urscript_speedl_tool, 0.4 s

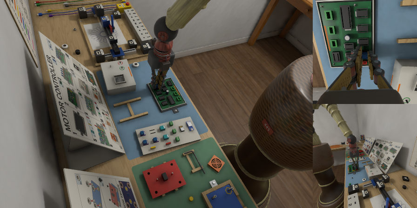R 73 711 618, -1 100 0, -92 -1 -40, 12. Base. Camera 755, 8 81 58, 99 -10 0

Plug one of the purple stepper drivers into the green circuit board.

speedl(in_tool([0.001, 0.000, -0.001, -0.01, 0.00, 0.00]), a=5)
rq_move(203)
set_base([0.000, 0.000, 0.000])
